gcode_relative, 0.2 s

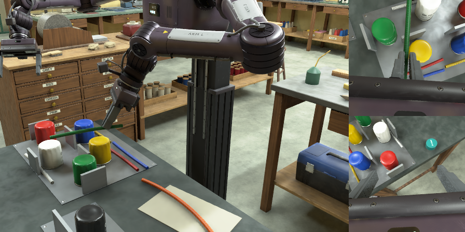R 529 -281 1019, 33 62 -71, 88 -47 0, 110. L 426 118 943, 46 -21 -86, -41 -91 1, 8. Base. Camera 848 917 1355, -59 -70 -40, -77 64 1

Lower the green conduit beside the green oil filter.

T2 G91 G1 X18.0 Y34.0 Z-5.7 A0.2 B0.4 C12.4 S0.1
